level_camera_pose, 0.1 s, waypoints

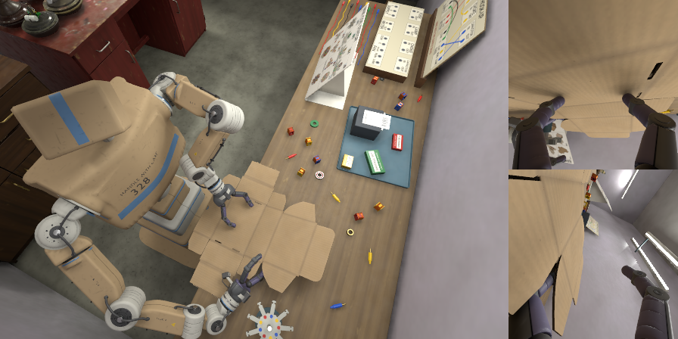R 7 906 87, 69 -12 72, -33 -93 16, 90, tips 0 -54 146, 0 52 147. L -75 968 274, 55 70 -46, 64 0 77, 89, tips 0 53 146, 0 -52 146. Base. Camera 1785, -2 90 44, 100 3 0
R502727272569488572467407516090t500500500i500500500 L481742318555570454564500577089t500500500i500500500 B500500500

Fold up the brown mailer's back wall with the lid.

R491722277551489585435430530075t500506500 L481744319554571455564500577090t500501500i500499501
